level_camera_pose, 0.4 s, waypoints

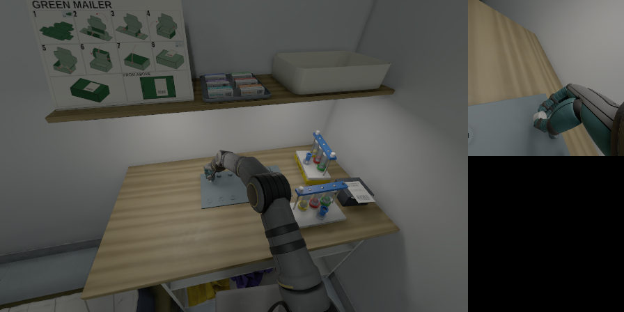R -115 655 611, 0 100 0, -67 0 74, 12, tips 12 26 105, 18 50 106, 3 51 105. Base. Camera 710, 0 64 77, 100 0 0
R471664403500600500433500574012t500500500i500500500m500500500 B500500500

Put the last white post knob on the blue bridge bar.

R499656397501600500450501587000t502516495i499488496m500497498
